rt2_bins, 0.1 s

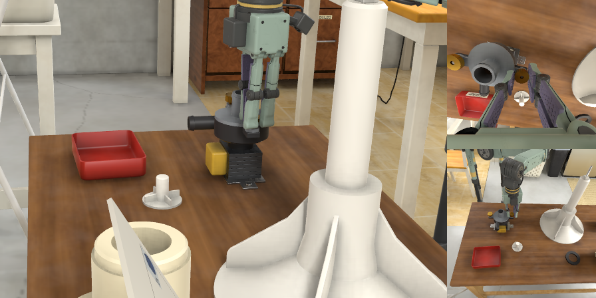R 712 55 778, 0 0 -100, 0 100 0, 24. Camera 1212 951 1106, -42 -83 -35, -90 44 4

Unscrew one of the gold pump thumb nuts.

0 128 128 128 128 128 135 223
